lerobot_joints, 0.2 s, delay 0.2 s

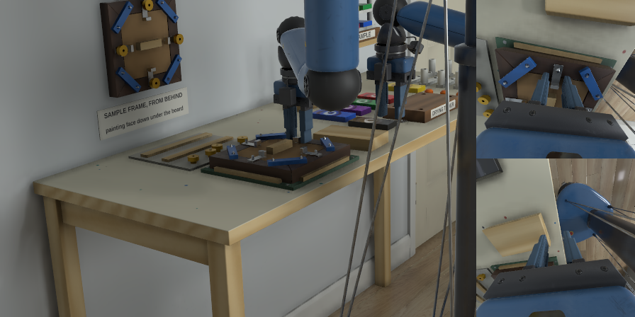R joints -26 -28 135 0 -107 -74, 239 -140 85, 0 0 -100, -99 -17 0, 32. L joints -33 -5 111 0 -105 132, 348 42 51, 0 0 -100, -99 -17 0, 28. Torso joints 726. Base. Camera -863 1221 500, 74 -61 -28, -65 -76 -6
{"right_j1.pos": -25.6, "right_j2.pos": -28.1, "right_j3.pos": 134.8, "right_j4.pos": -0.1, "right_j5.pos": -106.7, "right_j6.pos": -74.1, "right_grip.pos": 34, "left_j1.pos": -32.9, "left_j2.pos": -5.4, "left_j3.pos": 110.8, "left_j4.pos": -0.1, "left_j5.pos": -105.1, "left_j6.pos": 132.4, "left_grip.pos": 30, "t1.pos": 726.4, "forward.pos": 0.0, "left.pos": 0.0, "turn_left.pos": 0.0}

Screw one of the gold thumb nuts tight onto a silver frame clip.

{"right_j1.pos": -25.6, "right_j2.pos": -28.0, "right_j3.pos": 134.7, "right_j4.pos": -0.1, "right_j5.pos": -106.7, "right_j6.pos": -74.1, "right_grip.pos": 34, "left_j1.pos": -28.5, "left_j2.pos": -3.4, "left_j3.pos": 113.2, "left_j4.pos": 0.0, "left_j5.pos": -109.6, "left_j6.pos": 132.0, "left_grip.pos": 40, "t1.pos": 726.4, "forward.pos": 0.0, "left.pos": 0.0, "turn_left.pos": 0.0}
